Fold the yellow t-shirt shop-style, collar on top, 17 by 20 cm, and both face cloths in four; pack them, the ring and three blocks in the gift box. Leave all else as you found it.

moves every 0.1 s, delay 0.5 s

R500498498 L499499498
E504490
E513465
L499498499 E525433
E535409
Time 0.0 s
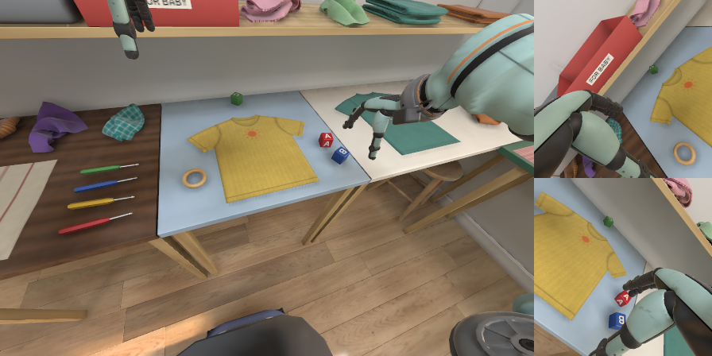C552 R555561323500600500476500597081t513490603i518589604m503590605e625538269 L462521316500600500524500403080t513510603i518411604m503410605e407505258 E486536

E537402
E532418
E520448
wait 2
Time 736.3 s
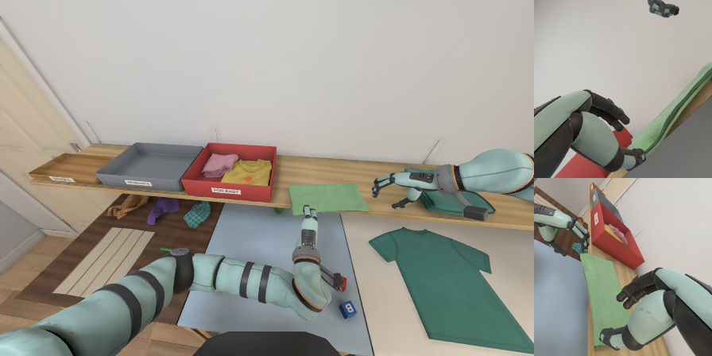C540 R579589330485598513424480562039t512514604i518565605m503565605e633540246 L530611328509557582494582443036t513485604i517436605m504436605e450606289 E500540

R499514524500485497500 L502499497502499499500
R499515522500486497500 L502500497503499500500
R499515520500486497500 L502499497503498500500
R498517517501486499500 L502499497502498500500
R498520515501486500500 L502500497502498500500
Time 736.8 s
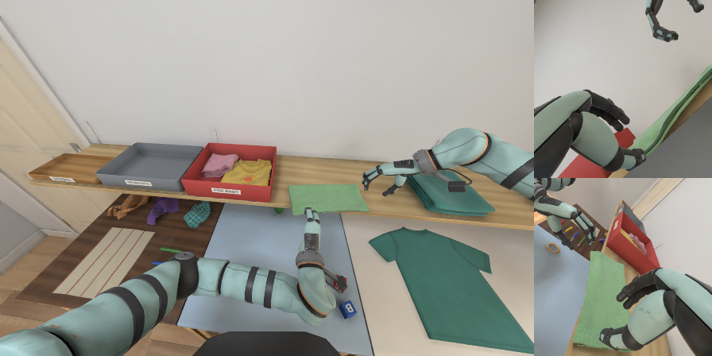C540 R579594344488599504408488536039t512514604i518565605m503565605e627556269 L531612327506553585496585447036t513485604i518436605m504436605e453608287 E500540

R498514509501490500500
R499504503 L500499498
hold
R499498497
hold
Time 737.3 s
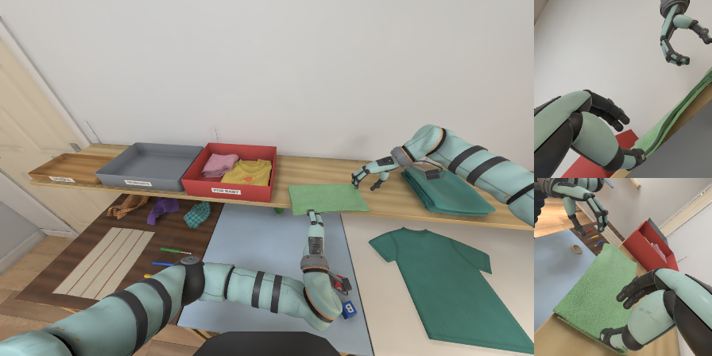C540 R579602355490600501401490512039t512514604i518565605m503565605e617560283 L533612326504549587498587451036t513485604i518436605m504436605e456608285 E500540

L499498499
hold
hold
L500499500
hold
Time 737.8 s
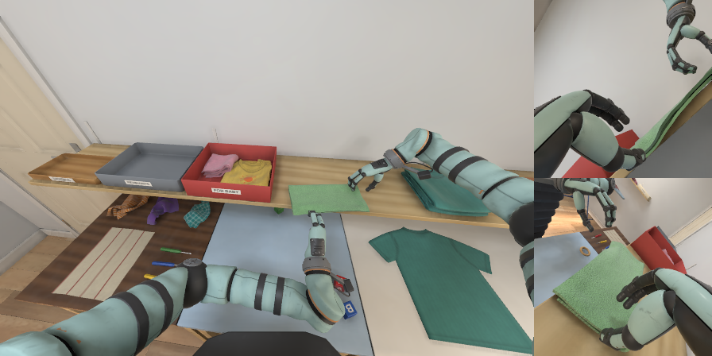C540 R579607357490599501401490503039t512514604i518565605m503565605e613562287 L533613326503548587498588452036t513485604i518436605m504436605e457609284 E500540

L499498499
hold
hold
R498500499
R498501498501499500500
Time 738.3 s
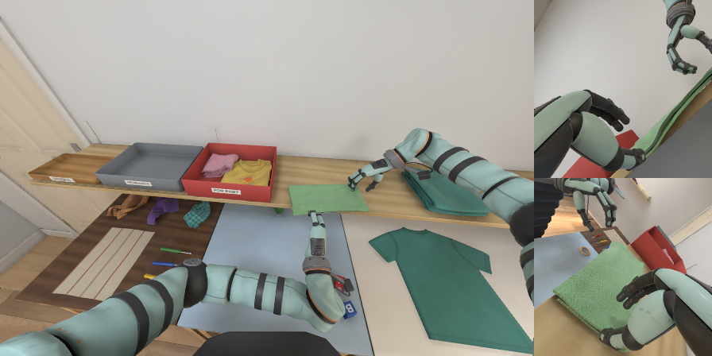C540 R579607357490599501401490503039t512514604i518565605m503565605e613562287 L534613326503549587498587452036t513485604i518436605m504436605e457609284 E500540

R498503497
R498504497500499500500
R498505497500498500500
R498506496
R498506496501498500500
R498505497
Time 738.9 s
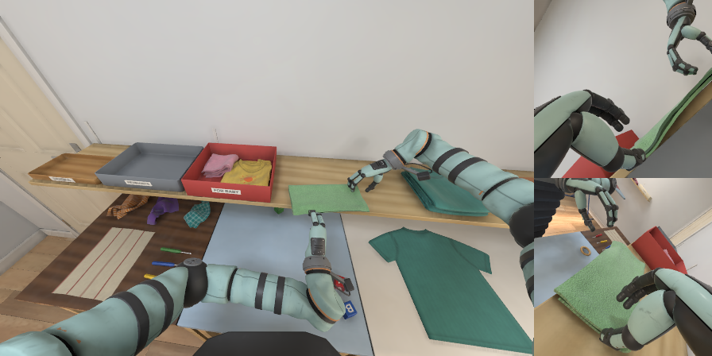C540 R579608357490599502401490502039t512514604i518565605m503565605e613562287 L534612326503548587498587452036t513485604i518436605m504436605e457609284 E500540

R498503497500499500500
R498502498
hold
hold
R499498498
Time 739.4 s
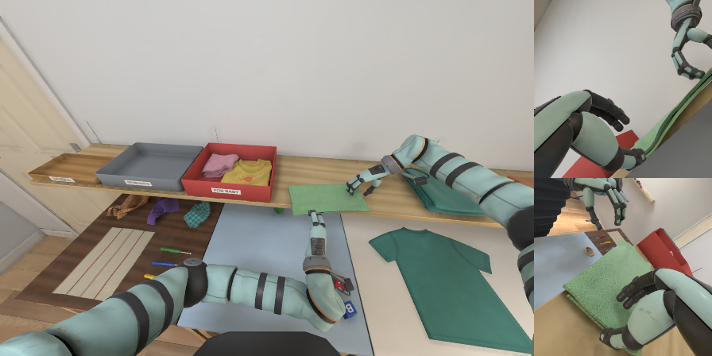C540 R579612356490599502401490499039t512514604i518565605m503565605e613564287 L534612326503548587498587452036t513485604i517436605m504436605e457609284 E500540

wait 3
R499499499
hold
hold
R499500498
hold
Rm501501500
hold
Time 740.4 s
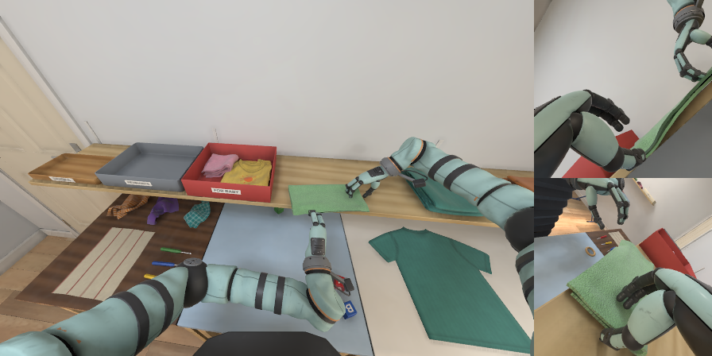C540 R579613356490599502401490499039t512514604i518565605m503565605e613565287 L534612326503548587498587452036t513485604i518436605m504436605e457609284 E500540

R498499499
hold
R499499499
hold
Rm500500501
hold
Ri500500501
Rt500503500i500497500m499497500
Rt500505500i500495500m500494500
Ri500494500
Rt500504500i500495500m500494500
Rt500504500i500495500m500494500
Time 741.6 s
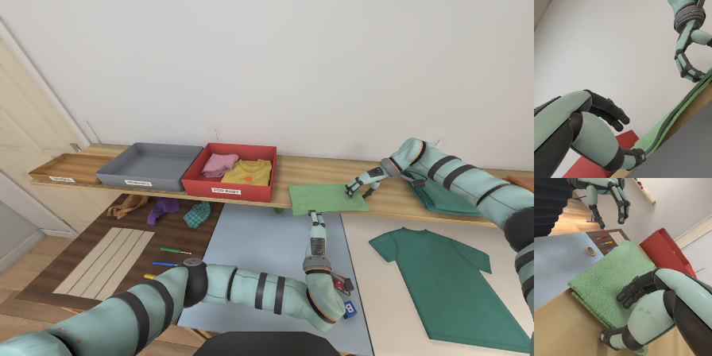C540 R579613356489599502401489498039t512514604i518565606m504565606e613565287 L534612326503548587498587452036t513485604i518436605m504436605e457609284 E500540

R499500499i500494500m500494500
Rt500504500i500494500m500494500
Rt500504500i500494499m500494499
Rt500504500i500493499m500494499
Rt500504500i500494500m500494500
Rt500504500m500495500
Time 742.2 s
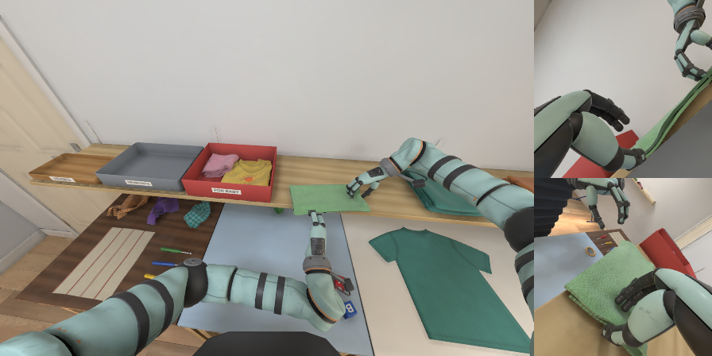C540 R579613356489599502401489498027t513519604i518559606m504558606e613565287 L534612326503548587498587452036t513485604i517436605m504436605e457609285 E500540

Rt500505500i500495500m500495500
R500501498t500505500i500493500m500494500
Rt500505500i500493500m500494500
Rt500506500i500492499m500494500
R500501499t500507500i500490498m500498499
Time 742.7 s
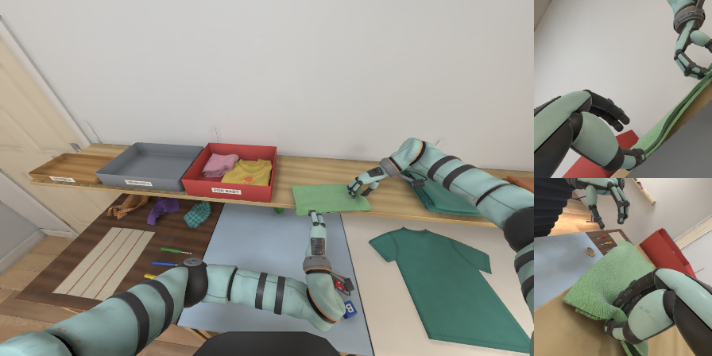C540 R578613356489599502401489498015t513524605i518552606m504551606e613565287 L534612326503548587498587452036t513485604i518436605m504436605e457609285 E500540

R501501499t500508499i500494498
Rt501510497i499492497m500495498
Rt502521492i498486494m500490496
Rt504530486i497480490m501486494
Rt504533485i497480490m501487494
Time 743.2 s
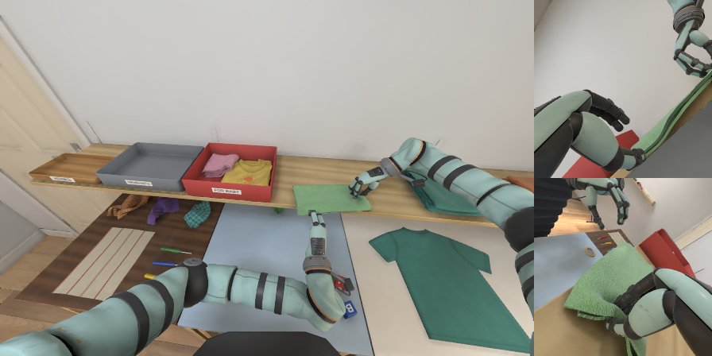C540 R578613356489599502401489498008t513527605i518547607m503547606e614565287 L534612326503548587498587452036t513485604i517436605m504436605e457609285 E500540

hold
Rt504532485
hold
hold
hold
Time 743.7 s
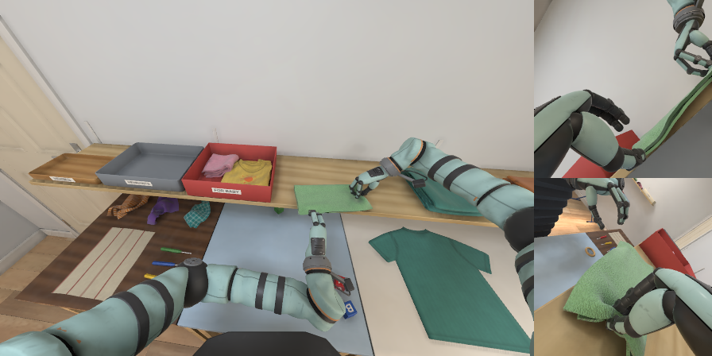C540 R579613356489599502401489498002t512528605i518542605m505543605e613565287 L534612326503548587498587452036t513485604i517436605m504436605e457609285 E500540

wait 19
R499497499
R498496499500500499500
R497494498
R496490498499500499500
R496487498499499498500
R495486498500499498500
R494487499500500498500
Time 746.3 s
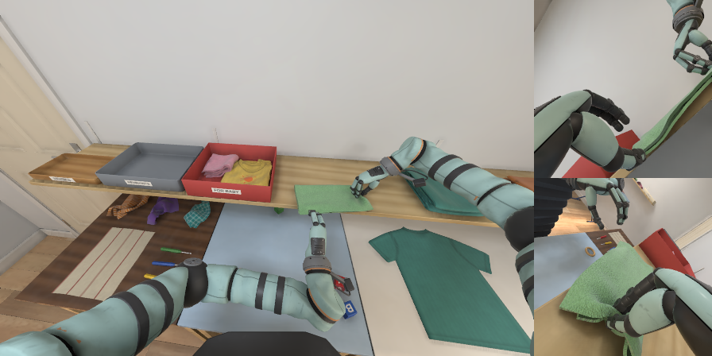C540 R578612356490599502401490498001t513529605i518542605m507543605e613565287 L534612326503548587498587452036t513485604i518436605m504436605e457609285 E500540

R494487499500500498500
R494487498500500498500
R494489498499500498500
R495492499499500498500
R496493499
